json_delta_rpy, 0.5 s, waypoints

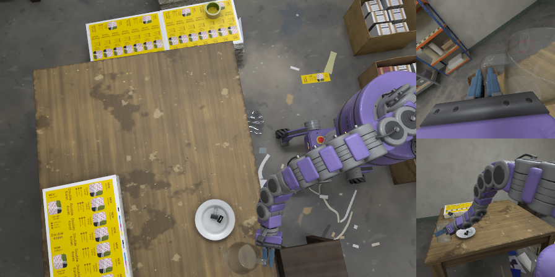R 580 485 171, 12 92 -37, 92 -24 -30, 12. Base. Camera 782 269 1561, -3 -21 -98, -99 13 0

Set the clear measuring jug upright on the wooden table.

{"arm": {"position": {"x": -14.6, "y": -4.4, "z": -55.2}, "rotation": {"roll": -4.9, "pitch": -16.5, "yaw": 11.8}, "grip": 0.00}, "base": {"forward": 0.0, "left": 0.1, "turn_left": 0.0}}
